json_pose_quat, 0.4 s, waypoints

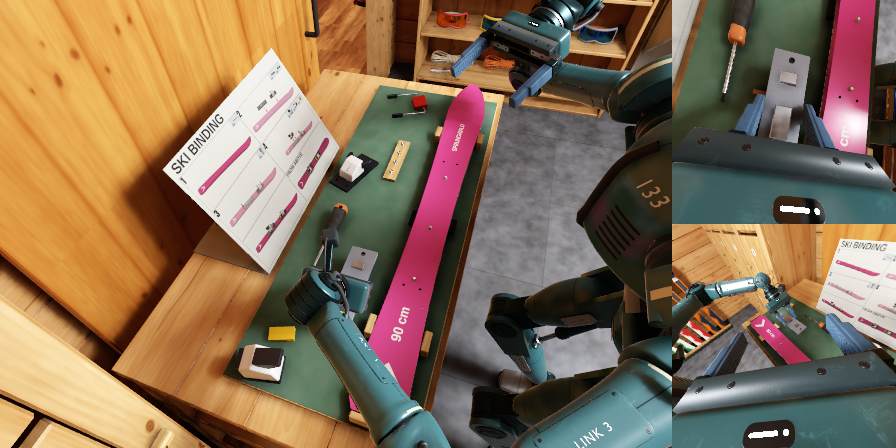R 355 -96 354, 50 78 -38, 83 -56 -4, 110. L 505 160 69, 0 -63 -78, -100 1 0, 53. Base. Camera 338 536 745, 28 -57 -77, -93 -36 -7
{"right": {"position": [0.355, -0.096, 0.354], "rotation": [0.276, -0.737, -0.382, -0.485], "gripper": 0.110}, "left": {"position": [0.505, 0.160, 0.069], "rotation": [0.235, 0.664, -0.669, 0.237], "gripper": 0.053}, "base": [0.000, 0.000, 0.000]}

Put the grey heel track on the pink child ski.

{"left": {"position": [0.433, 0.081, 0.084], "rotation": [0.237, 0.664, -0.669, 0.237], "gripper": 0.043}}
